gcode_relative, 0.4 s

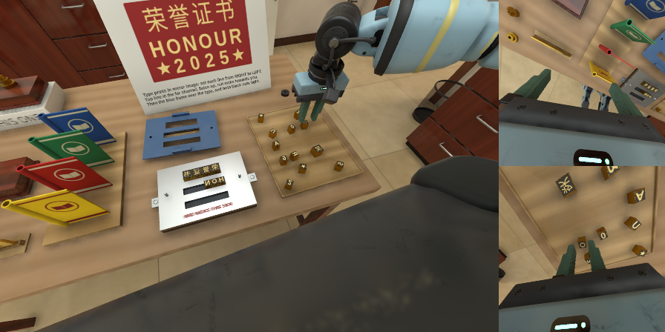R 513 -311 52, 1 0 -100, 17 98 0, 24. L 450 350 233, 0 0 -100, 20 -98 0, 110. Base. Head -20 58. Camera 200 -24 427, 49 -18 -85, -35 -94 0

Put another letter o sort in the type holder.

T1 G91 G1 X-0.9 Y0.4 Z-11.0
